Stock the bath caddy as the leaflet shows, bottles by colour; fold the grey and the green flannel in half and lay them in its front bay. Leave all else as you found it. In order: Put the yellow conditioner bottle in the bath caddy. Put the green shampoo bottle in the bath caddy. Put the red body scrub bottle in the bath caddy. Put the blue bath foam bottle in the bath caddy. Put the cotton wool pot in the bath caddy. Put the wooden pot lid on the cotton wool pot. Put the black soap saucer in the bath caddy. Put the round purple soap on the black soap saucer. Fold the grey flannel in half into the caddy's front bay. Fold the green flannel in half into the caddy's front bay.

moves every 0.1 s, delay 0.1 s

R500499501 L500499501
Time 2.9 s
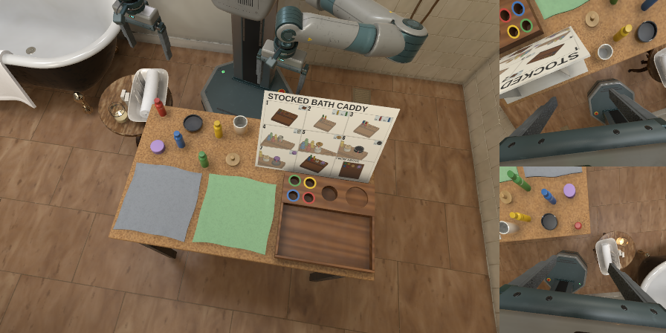C568 R417707440500600500408500539128e352651493 L527720412500600500408500539128e611666414

R500498501 L500498501
R500495501e500496499 L500494501e499496499
R500489501e500491499 L500489501e499490499
R500483502e500485499 L500483501e499484499
R500477502e500479499 L500477502e499478499
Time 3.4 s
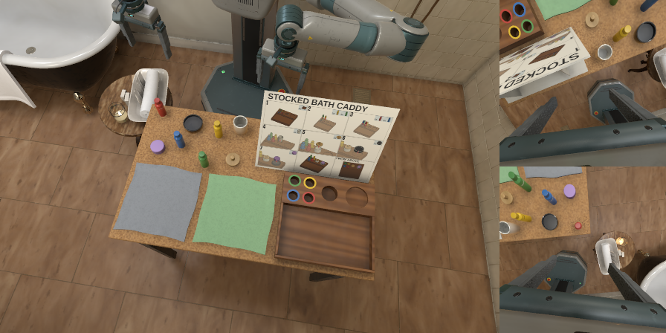C568 R417705440500600500408500539128e352650493 L527718412500600500408500539128e611665414

R500472502e500474499 L500471502e499473499
R500466501e501470499 L500466502e498469499
R500464501e501469499 L500464501e498469499
R500465501e501469499 L500465501e498469499
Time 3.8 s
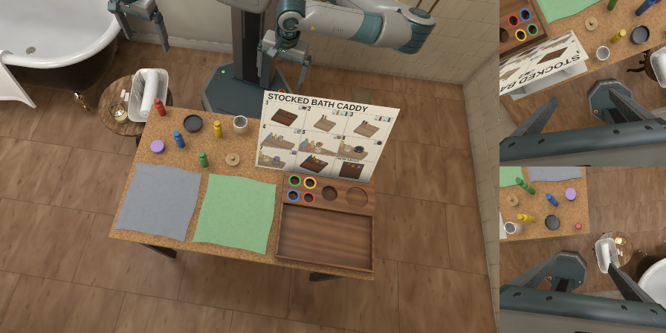C568 R417697440500600500408500539128e352642493 L527709412500600500408500539128e611657414

R500467501e501470499 L499467501e498470499
R500470501e500472499 L499470501e498472499
R500471502e500473499 L499470501e498472499
R500472502e500474499 L500471501e499473499
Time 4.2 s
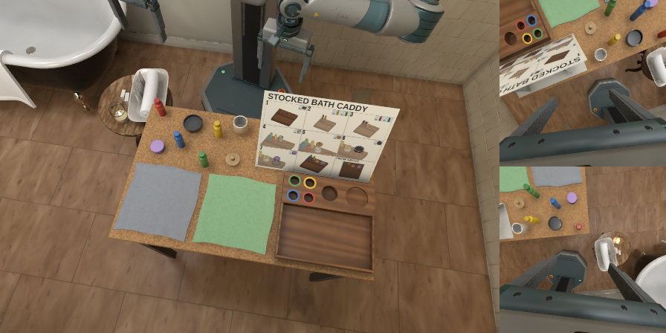C568 R417686440500600500408500539128e352633493 L527699412500600500408500539128e610647414

R500472502e500474499 L500472501e499473499
R500471501e500473499 L500471502e499473499
R499471501e500473499 L500471502e499473499
R499472501e500473499 L500471502e499472499
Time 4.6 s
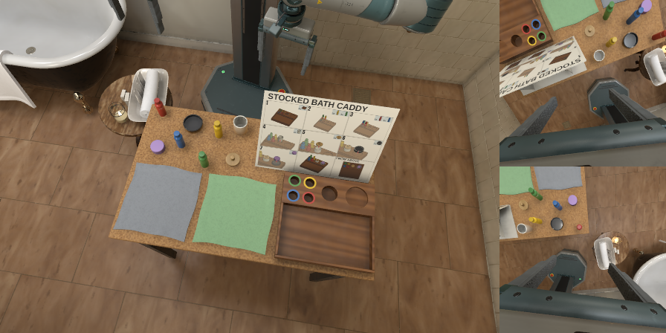C568 R417678440500600500408500539128e352624493 L527690412500600500408500539128e610638414

R500471502e500473499 L500471501e499472499
R500472502e500473499 L500472501e499472499
R500470502e500472499 L500471501e499472499
R500470501e500472499 L500470501e499471499
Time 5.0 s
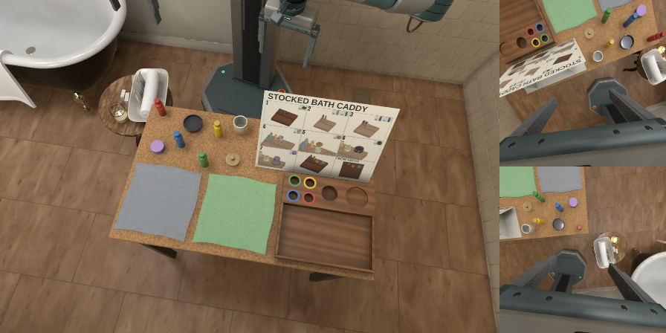C568 R417669440500600500408500539128e352615493 L527681412500600500408500539128e610630414

R500470501e500472499 L500470502e498471499
R500471501e500473499 L500470502e498472499
R500471501e500473499 L500471502e498473499
R500471502e500473499 L499471501e498473499
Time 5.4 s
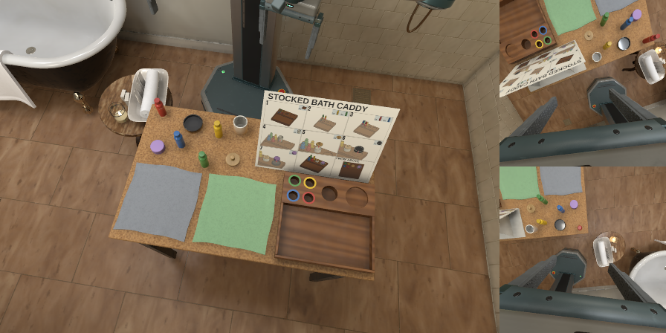C568 R417660440500600500408500539128e352606493 L527672412500600500408500539128e610621414

R500471502e500473499 L499471501e498473499
R500472502e500474499 L500471501e498473499
R500472501e500474499 L500472502e499473499
R500473501e500475499 L500473502e499474499
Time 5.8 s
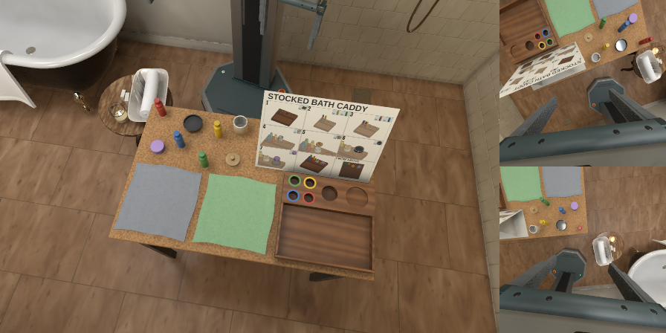C568 R417652440500600500408500539128e352597493 L527665412500600500408500539128e610612414

R500476501e500476499 L500476502e499475499
R500481502e499479498 L500480501e499478499
R500487502e499485499 L500486501e499484499
Re499493499
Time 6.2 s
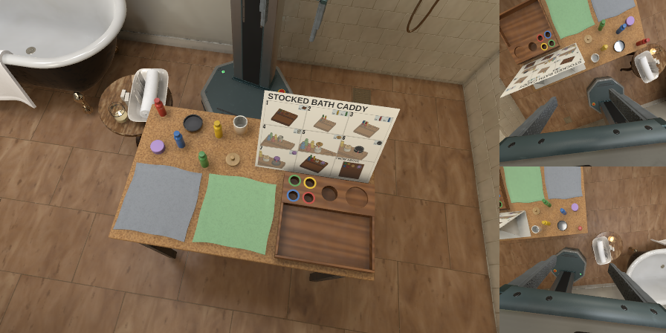C568 R417644440500600500408500539128e352589493 L527657412500600500408500539128e611604414

hold
hold
hold
hold
B501501500
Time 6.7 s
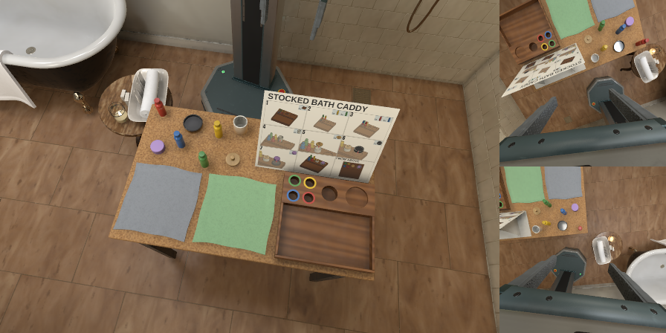C568 R417643440500600500408500539128e352587493 L527656412500600500408500539128e611602414

B507506498
B517513495
B527520491
B536526489
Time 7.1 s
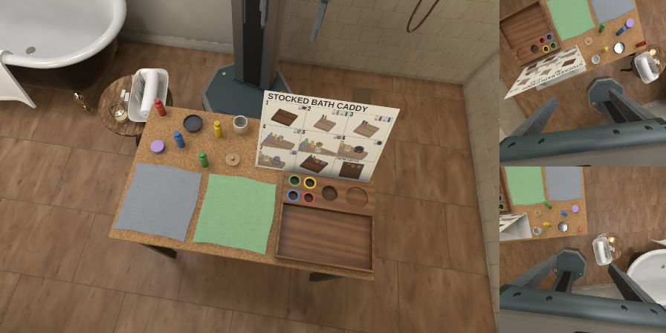C568 R417643437500600499408500540128e353587490 L527655408500600500408500540128e611602410

B543532487
B549536485
B552538484
R501497503 B552538484
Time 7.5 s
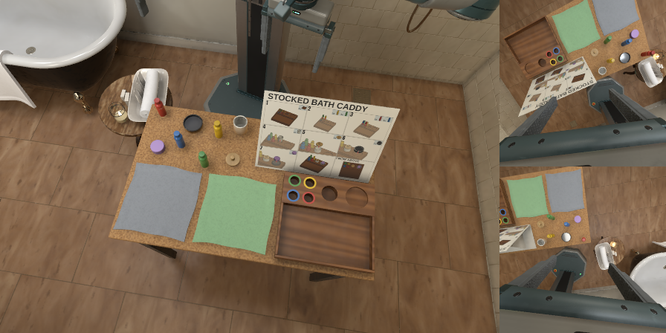C568 R419644416500600500410500543128e356588474 L527656383500600500410500543128e611602385

B550537485
B547535485
B542531487
B535525489
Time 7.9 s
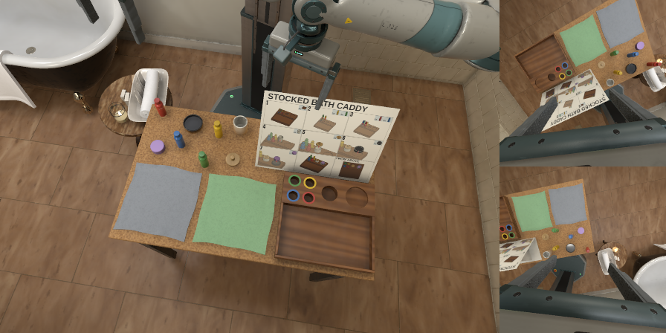C568 R420643394500600500412500547128e359587456 L526656356500600501412500547128e610602354

B526519492
B516512495
B507505498
hold
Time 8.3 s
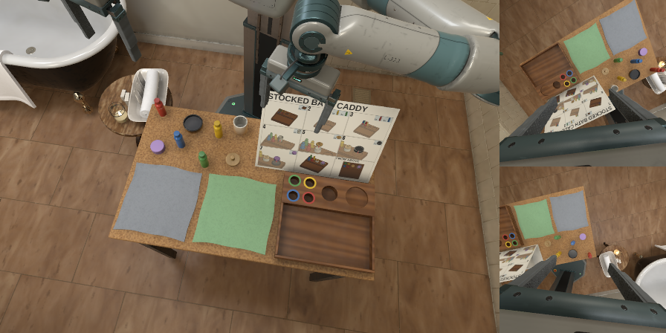C568 R419643384500600501413500549128e360587446 L525656344500600501413500549128e608601338

hold
hold
hold
R500500498 L499502499500500500497
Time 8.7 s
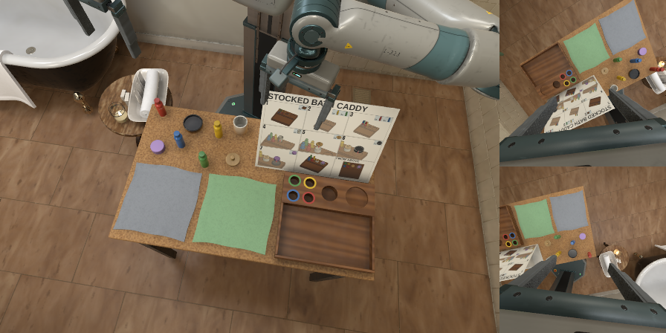C568 R419643386500600500413500549128e360587445 L525655346500600500413500549128e608602337

L496506504
L490514511500500500489
L479529521
L469544529500500500479
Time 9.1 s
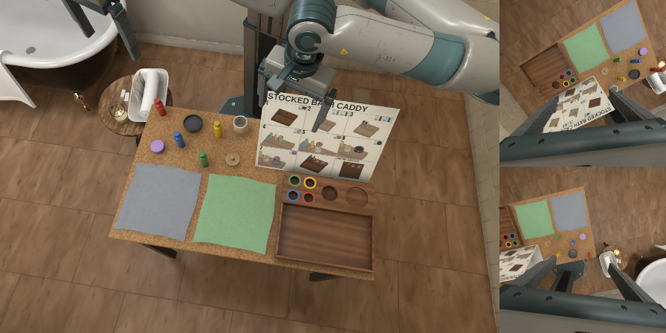C568 R419643384500600500413500549128e360587445 L523658346500600500413500549128e607602336

L461557535
L457564538500500500491
L455567540
L454568541500500501491e429536479
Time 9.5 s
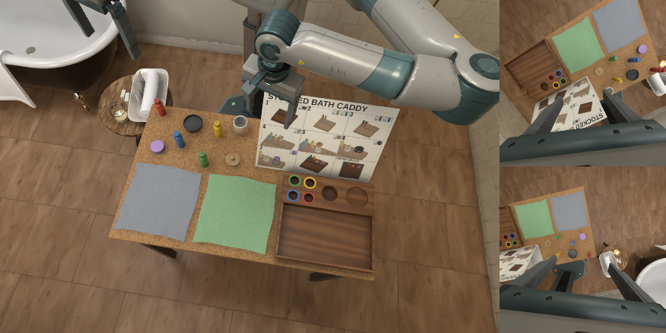C568 R419643385500600500413500549128e360587445 L511676356501600500413501549098e594608330

L454568542
L455568542500500501491
L455568542
L454569542500500501491
